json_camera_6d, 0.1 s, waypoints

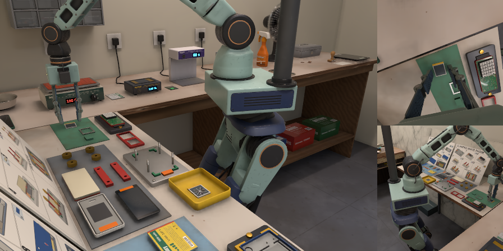R -416 -33 1075, 1 93 38, 88 -18 44, 47. Base. Camera 414, 0 -93 -38
{"arm": {"position": [-0.416, -0.033, 1.075], "rotation": [-0.472, -0.329, 0.818, 0.882, -0.182, 0.436], "gripper": 0.047}, "base": [0.000, 0.000, 0.000]}

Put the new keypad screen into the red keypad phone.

{"arm": {"position": [-0.415, -0.031, 1.075], "rotation": [-0.483, -0.335, 0.809, 0.875, -0.178, 0.449], "gripper": 0.047}, "base": [0.000, 0.000, 0.000]}
